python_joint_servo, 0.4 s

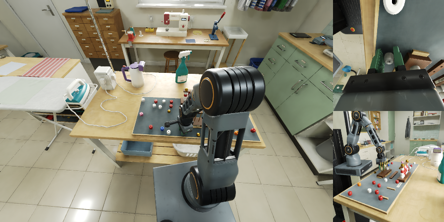R joints 1 17 137 0 26 -101, 366 -6 29, 0 0 -100, 98 19 0, 25. Torso joints 510. Base. Camera 15 154 672, 63 -10 -77, -16 -99 0
arm.servo_j([0.017, 0.291, 2.394, -0.007, 0.453, -1.771])
arm.gripper.move(0.025)
torso.move(0.510)
base.move(0.000, 0.000, 0.000)

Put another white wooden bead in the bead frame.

arm.servo_j([0.017, 0.285, 2.395, -0.007, 0.459, -1.771])
arm.gripper.move(0.000)
